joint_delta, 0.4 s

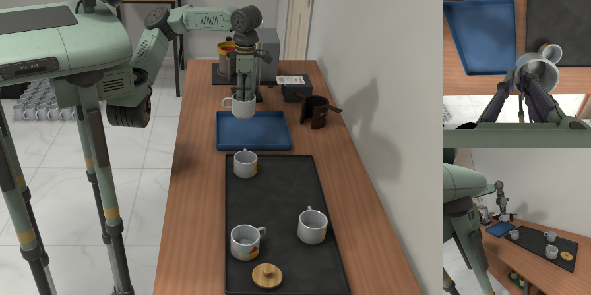R joints -57 112 63 117 58 102 -42, 585 -56 1024, 0 0 -100, -45 -89 0, 11. Torso joints 611. Base. Camera -27 -1161 1674, 36 74 -56, 90 -43 1

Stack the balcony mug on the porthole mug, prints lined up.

R415502501461507522438489
